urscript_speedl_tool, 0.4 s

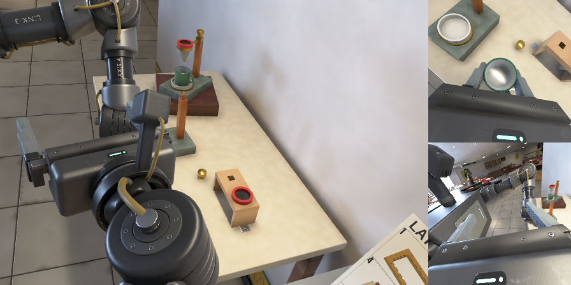R -116 253 344, -53 7 84, 85 5 53, 110. L -60 676 764, 39 77 51, 79 0 -61, 57. Base. Camera 1567, 8 61 79, 99 -13 0

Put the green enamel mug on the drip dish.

speedl(in_tool([0.000, 0.000, 0.000, 0.00, 0.00, 0.00]), a=5) # right
rq_move(0) # right
speedl(in_tool([0.128, -0.175, 0.073, 0.43, 0.00, -0.49]), a=5) # left
rq_move(151) # left
set_base([0.000, 0.000, 0.000])
